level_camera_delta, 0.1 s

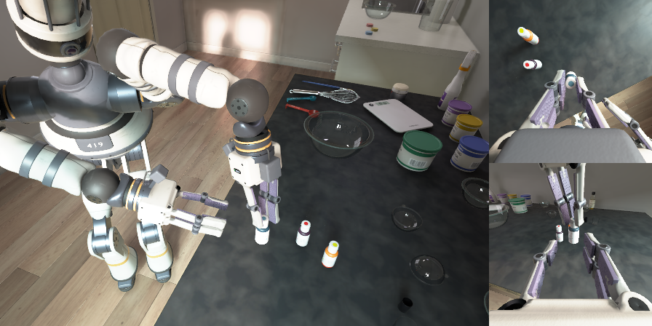R -42 470 404, 96 25 -8, -8 0 -100, 46. L 50 452 390, 17 97 -19, -76 0 -65, 18. Camera 598, 2 64 77, 100 -3 0

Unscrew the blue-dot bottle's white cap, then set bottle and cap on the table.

R512507494500509497500 L479492501501500501482
